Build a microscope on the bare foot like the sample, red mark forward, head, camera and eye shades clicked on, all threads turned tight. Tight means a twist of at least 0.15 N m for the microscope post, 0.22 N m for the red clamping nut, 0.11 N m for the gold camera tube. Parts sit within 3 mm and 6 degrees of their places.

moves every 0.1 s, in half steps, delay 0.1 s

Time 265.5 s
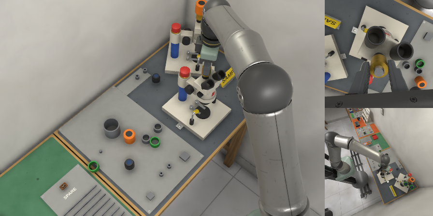C556 R534713432499600500467500406028e546627347

R497500501500610500500
R499500502502610501500
R500500500502586501500
R500500500500540500500
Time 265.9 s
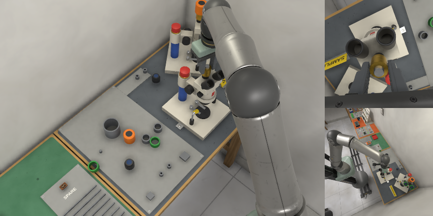C556 R534713432500600501409500459028e540628346

R499500502500510500500
hold
hold
R500500500502500501510
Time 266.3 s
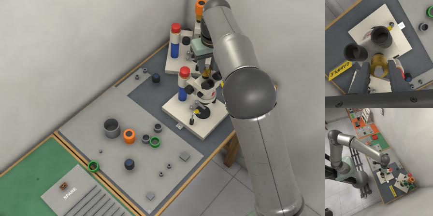C556 R534713432500600500405500469028e539629345

R500500500502500501508
hold
hold
R500500500500486500500
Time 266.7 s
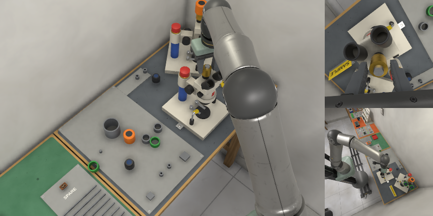C556 R534713432500600501405500469036e539628345

R500500500500460500500
R500500500500432500500
R500500500500408500500
R500500500501392498500
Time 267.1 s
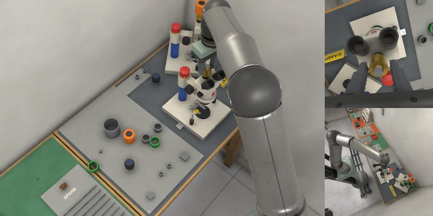C556 R534713432499600501423500436036e541628346

R500500500501388498500
R500500500498388499500
R500500500498388499500
R500500500500388500500
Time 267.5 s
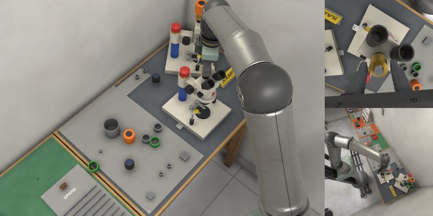C556 R534713432500600500497500400036e546627347

R501500498500388500500
R502500501500388500500
R500500500500388500500
R500500500500388500500
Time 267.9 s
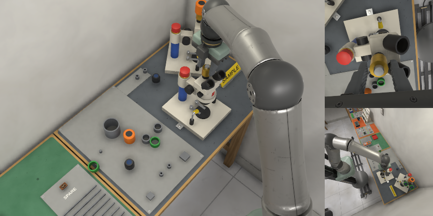C556 R534713432500600500574500432036e551626348

R500500500500388500500
R500500500500388500500
R500500500498388499500
R500500500498386499500
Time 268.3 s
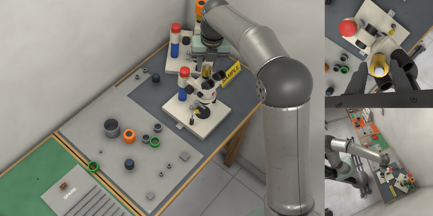C556 R534713432500600500599500511036e555626349

R502500501500388500500
R500500500500388500500
R500500500500388500500
R500500500500388500500
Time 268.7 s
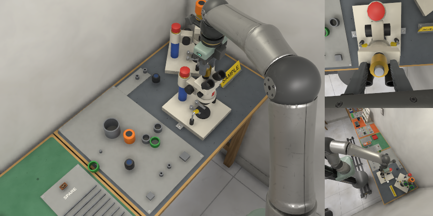C556 R534713432501600500557500582036e559626350

R500500500500388500500
R500500500500388500500
R500500500500388500500
R500500500500388500500
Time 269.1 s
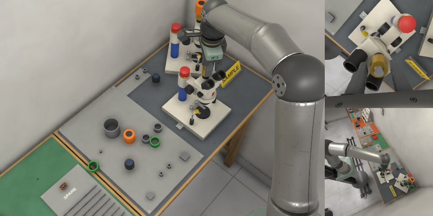C556 R534713432500600500476500597036e563626351

R500502500500388500500
R500500500500388500500e528504507
R500500500500388500500
R500500500500388500500
